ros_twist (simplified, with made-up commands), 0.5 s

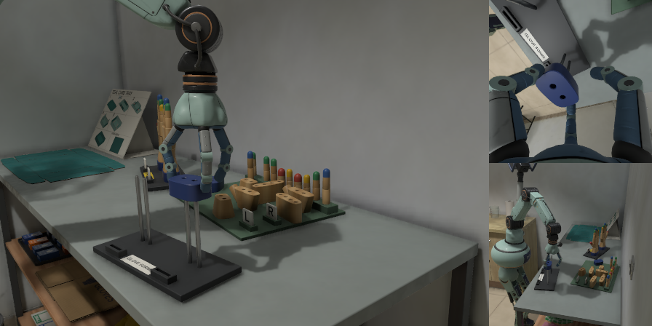R 413 -364 175, -7 -1 -100, 59 -80 -3, 81, tips 0 -53 147, 37 21 146, -43 26 147. Base. Camera 18 -1014 372, 59 78 -22, 79 -61 -3

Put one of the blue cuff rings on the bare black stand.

twist: {linear: {x: 0.000, y: 0.000, z: -0.030}, angular: {x: 0.00, y: 0.01, z: 0.00}}
gripper: {position: 0.066}
thumb: {thumb_x: 0.000, thumb_y: -0.005, thumb_z: 0.000}
index: {index_x: 0.006, index_y: 0.003, index_z: 0.000}
middle: {middle_x: -0.008, middle_y: 0.004, middle_z: 0.002}
cmd_vel: {linear: {x: 0.000, y: 0.000}, angular: {z: 0.000}}
